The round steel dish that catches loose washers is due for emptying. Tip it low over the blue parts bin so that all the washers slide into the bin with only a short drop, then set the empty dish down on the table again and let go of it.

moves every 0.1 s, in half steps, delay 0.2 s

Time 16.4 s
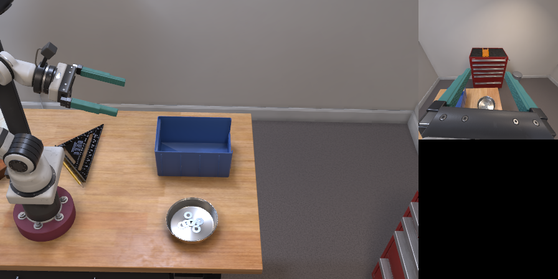C548 R458702459597525494492506400080

hold
R504508503498498502500
R513520508497494504500
R526538513493488509500
R537556519490482515500
R546572524486478518500
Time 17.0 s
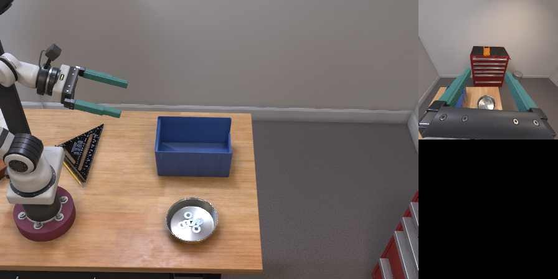C548 R461707460596528497496503400080

R550580526486476520500
R550586526486474520500
R548586526486474520500
R547588524486474518500
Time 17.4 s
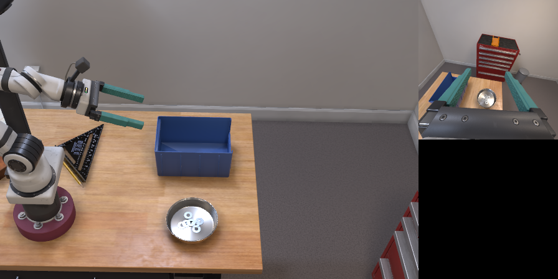C548 R472723465590542509513493401080

R543590521486474518500
R538594515486472518500
R534596510488472518500
R528596500488474516500
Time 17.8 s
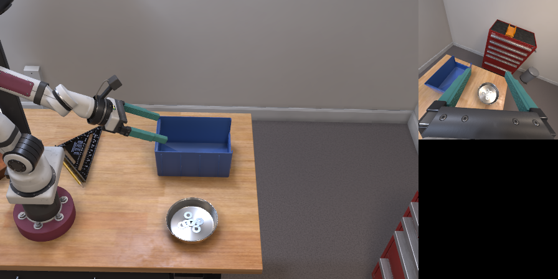C548 R481743470581555521533487407080

R521596493488472514500
R514598486489472511500
R505598479491472507465
R498600472493472505500
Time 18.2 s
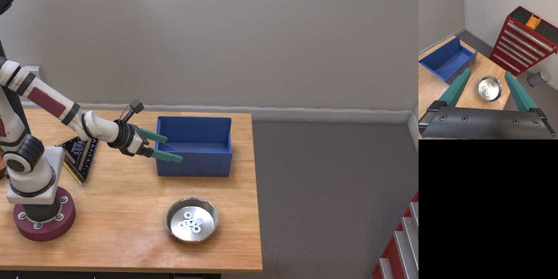C548 R486763468569565531553484417080

R492600469493474505500
R486600468492474503500
R482602468492474501500
R481602476490478497500
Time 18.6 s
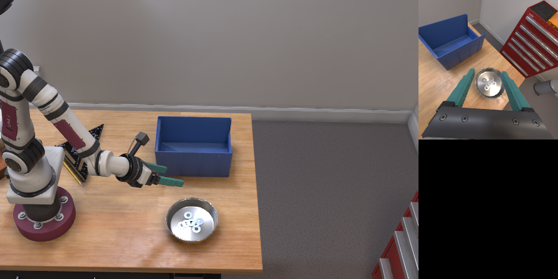C548 R485785462560569541569482430049

R480598488489480495500
R480584499491484495500
R483562508491490495500
R487540510
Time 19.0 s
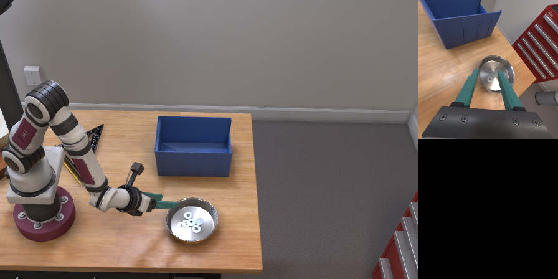C548 R481805459556569547578476442045

R491522507496498499500
R495510505
hold
hold
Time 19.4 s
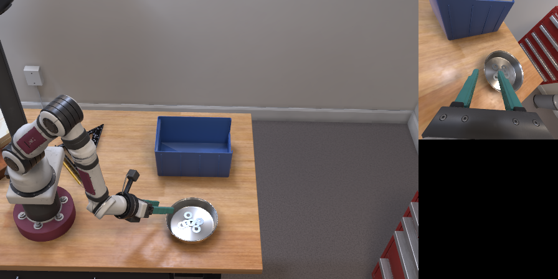C548 R479811461556569546579472445045

R500502502
R507512507
R514522514
R521532520
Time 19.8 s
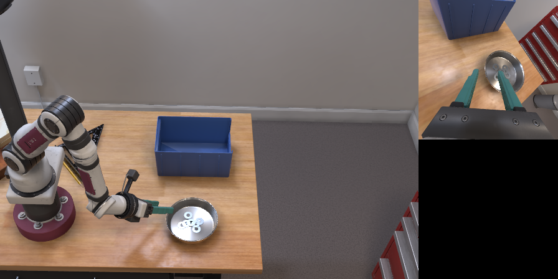C548 R479812462556569545579472445045

R523538521
R523540519
R522538517500500500460
R516528514500500500460
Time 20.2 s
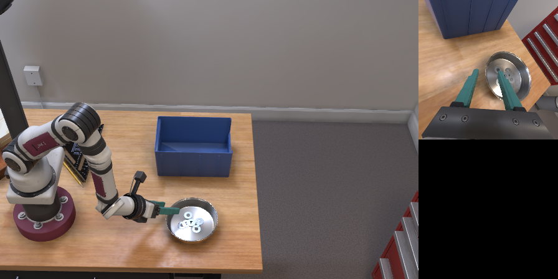C548 R484820466556569546579473445045

R509516509500500500460
R504506503500500500462
R502502500
hold
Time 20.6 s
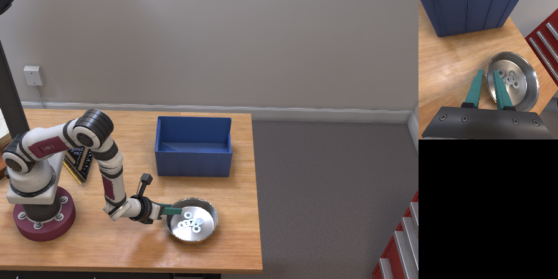C548 R486824468555569546579473445009

hold
hold
hold
R500484500
R501466504
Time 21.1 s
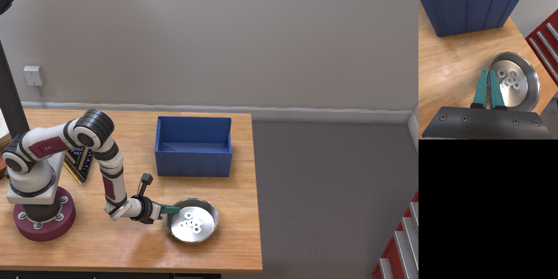C548 R486824468555570546579473446006

R502444514502502502500
R505426526502500502500
R505414538504500501500
R506412550506500503500
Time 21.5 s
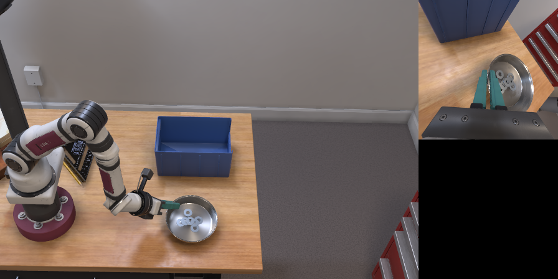C548 R486816470554570546579475444006

R506418560509500505500
R506428562509500505500
R505444552506500503500
R503460538504500501500
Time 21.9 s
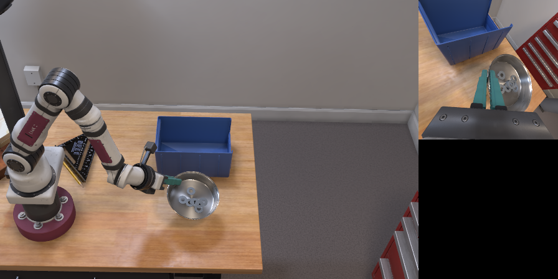C548 R487799481551571548580481443006

R503478520
hold
hold
hold
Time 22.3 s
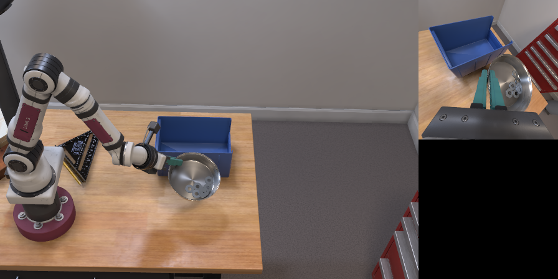C548 R488792488550571550580484442006

R502486512502500500500
R501472526502502502500
R502456548504502503500
R501446568507500505500
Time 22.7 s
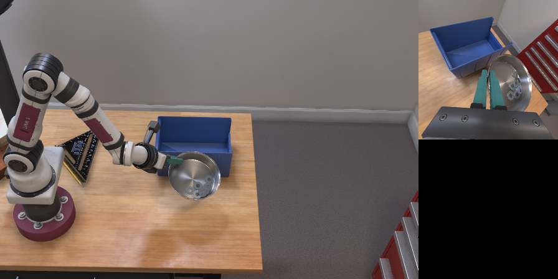C548 R488790490550571551580485442006

R501444583509500507500
R500448593511502509500
R499456601516502512500
R499464603518502514500
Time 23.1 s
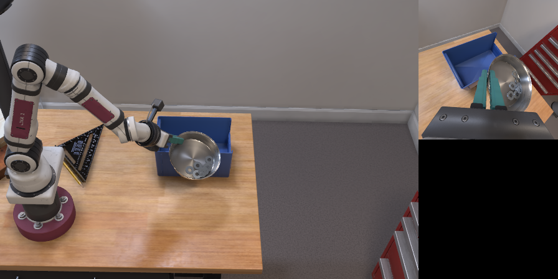C548 R488780505546571553580493440006

R500476595522506517500
R503484582525508521500
R506494560527508523500
R507500541527510523500
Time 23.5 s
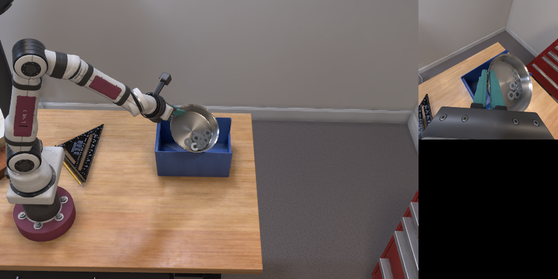C548 R488774525539569561577512437006

R509504523527512523500
R511504509527512521500
R514504496527512521500
R513506488527512521500
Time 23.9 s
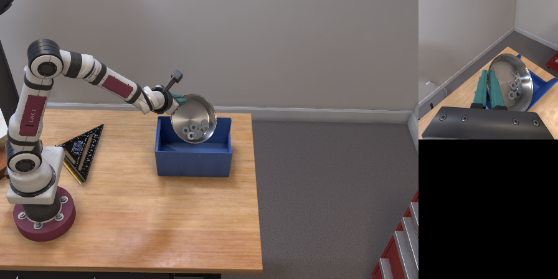C548 R489774534532562572568537437005

R512508482527512521500
R514510480529512520500
R513516478529510518500
R511520476529510518500
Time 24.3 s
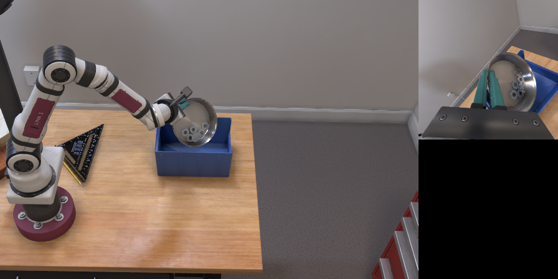C548 R492776531530551581555560442005

R509520477529508518500
R509522477529508518500
R509520477529508518500
R509518477531506518500
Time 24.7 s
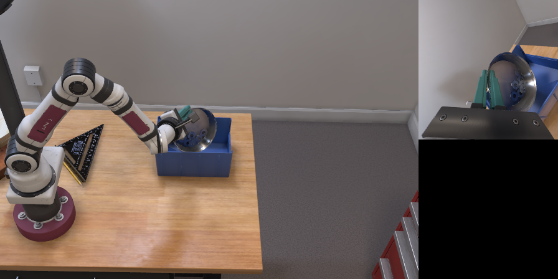C548 R494780526529536589542579455005

R511512478531506518500
R512508480531506518500
R512502482532504516500
R512498482532504516500
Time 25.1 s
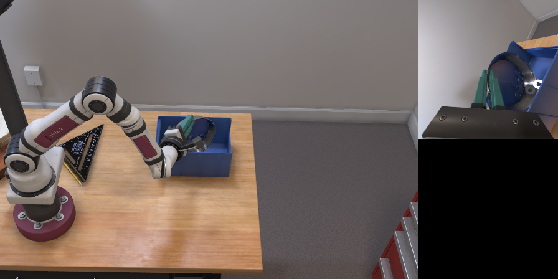C548 R497783522529519594528592473005

R512496482532504516500
R512494480530504516500
R510496483526504515500
R510496487522504511500
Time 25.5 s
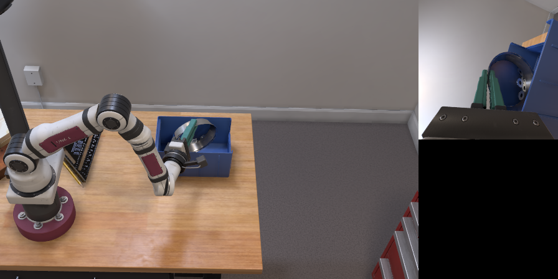C548 R499783518531500595516599495005

R507498489517502508500
R505500491513500504500
hold
R500498500
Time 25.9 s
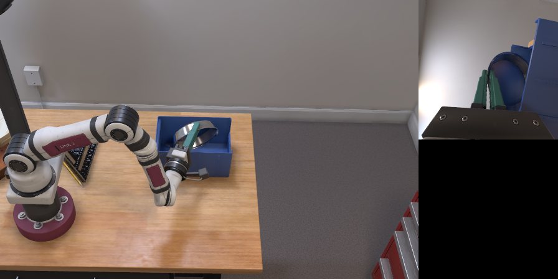C548 R501783515533489594508599509005

R499498504498500498500
R495498509491500495500
R492500513485498492500
R490502515478496489500
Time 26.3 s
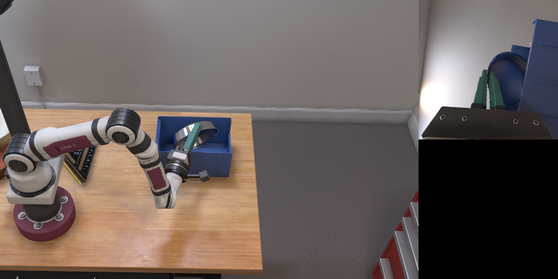C548 R501783515533489594509599509005

R490502517474496485500
R488502518470496484500
R488502518470496484500
R488500518470496484500
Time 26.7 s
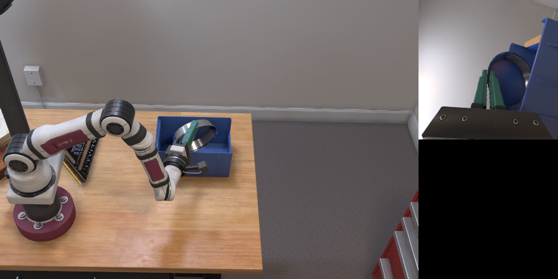C548 R499784518530503595518598491005

R488494518470496484500
R488490520470496484500
R490484519471494482500
R491480521471494482500
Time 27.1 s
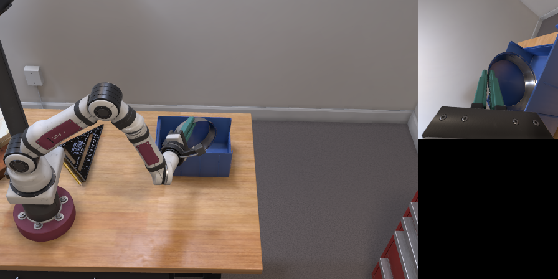C548 R496783522529522593530590469005

R491478521471494482500
R491476523473492481500
R491476523473490481500
R491478521473490481500
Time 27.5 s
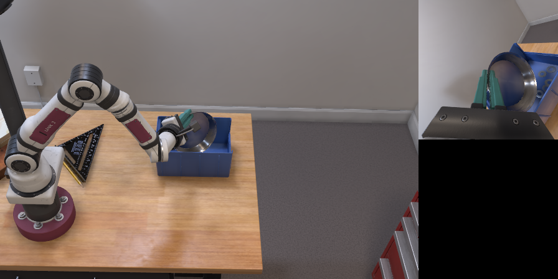C548 R494780527530539587543576452005

R488482520473492479500
R488486520475490481500
R490490515480492486500
R495494509487494490500
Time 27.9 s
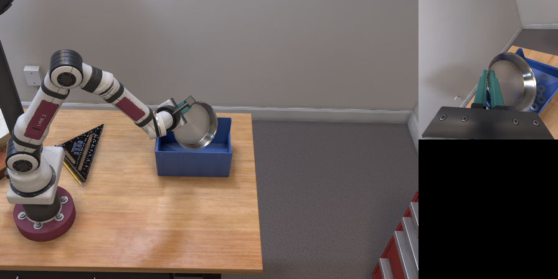C548 R492776531531552580557557441005

R498496502493496493500
hold
R500498500
hold
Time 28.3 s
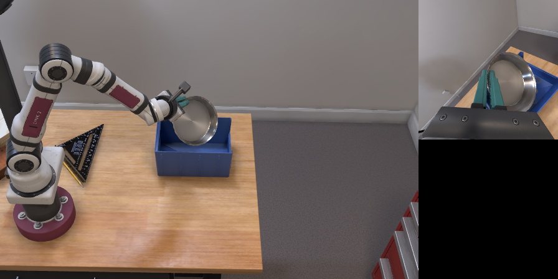C548 R491775533531557576562548439005

hold
R496498502494498497500
R494498503489496493500
R492496501482494488500
R492496499476492483500
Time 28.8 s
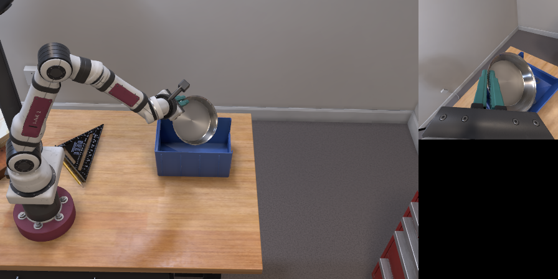C548 R490775533531559574564544438005

R491494489473490481500
R491494477473488479500
R493496461473488479500
R495500444473490477500
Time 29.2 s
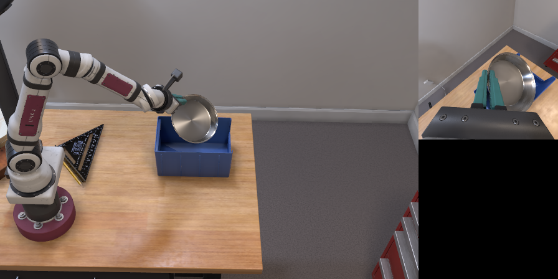C548 R488774531535568565573523436005

R498508424475492479500
R500518407477494481500
R501528399480494484500
R501538399484496488500
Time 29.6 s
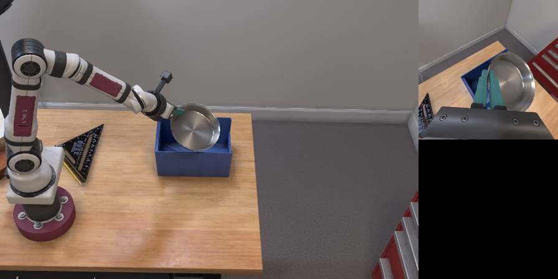C548 R488775516542572555579500439005

R500548405487498490500
R499556411487500490500
R499560417489500491500
R498566422489498493500
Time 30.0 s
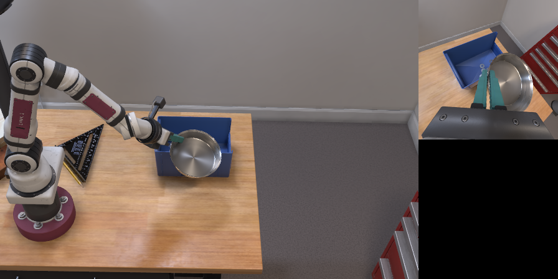C548 R488785496547573549580488441005

R496570424489498493500
R495572428491500491500
R493576434491500491500
R494580438491500493500
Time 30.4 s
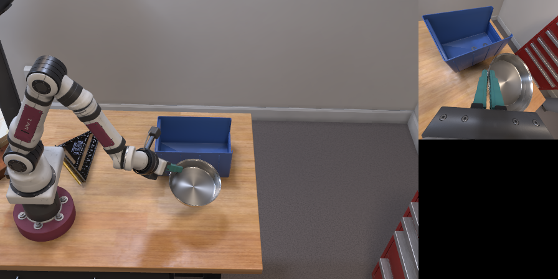C548 R488799480550573546580480444005

R496580450491500495500
R495574462493502495500
R497560474496502497500
R498544486
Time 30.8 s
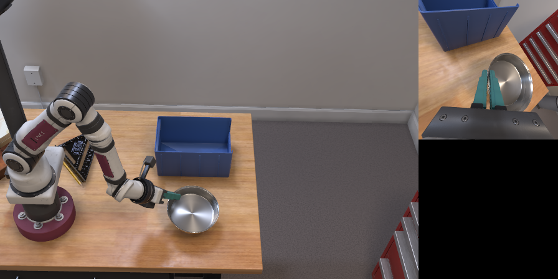C548 R487816470553573543580474445005

R499530492
R499518496
R500510498
R500506500500500500500
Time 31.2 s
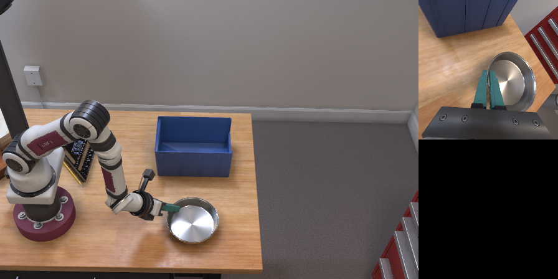C548 R486823468554573542579472445005

hold
hold
R500502502500500502522
hold
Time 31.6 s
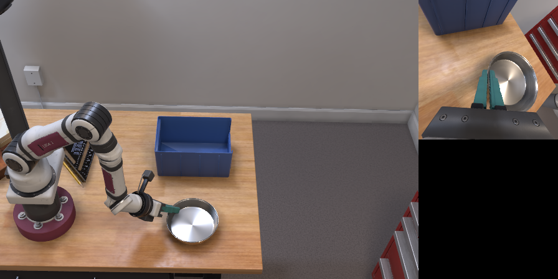C548 R486824468555573541579472445005

hold
R500500500
R498498498502500500519
R493488495
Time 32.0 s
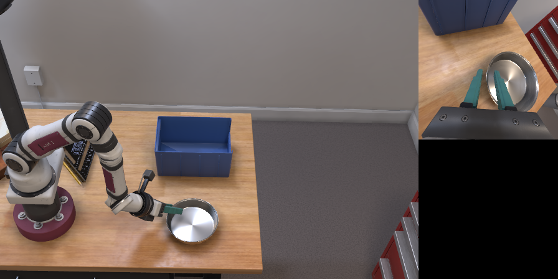C548 R486824468554573541579472445027

R487474490
R476452483
R469434476
R466422474
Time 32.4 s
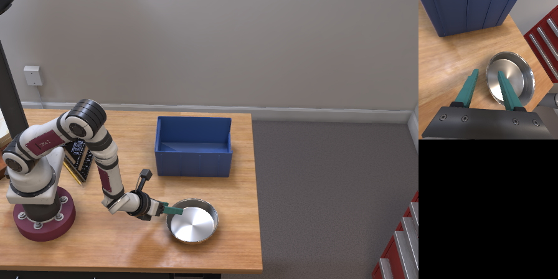C548 R483818466554573541579472445046

R466418474
R471424478
R478436483
R485452490
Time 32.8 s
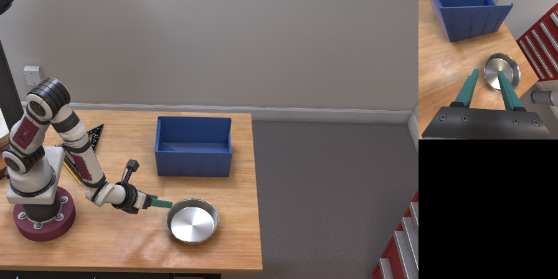C548 R476801460555573541579472445046

R491468493
R496484497
hold
hold
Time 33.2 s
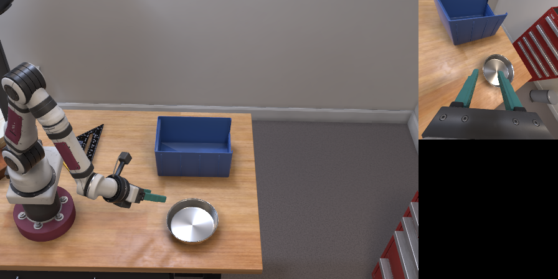C548 R474794458554573541579472445046

hold
hold
hold
hold
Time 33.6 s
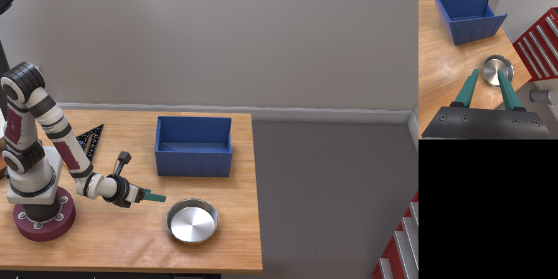C548 R474794458554573541579473445046

hold
hold
hold
hold
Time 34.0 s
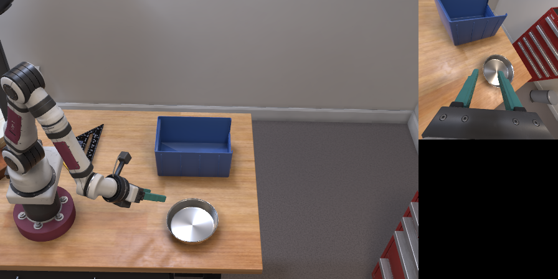C548 R474794458554573542579473445046

done
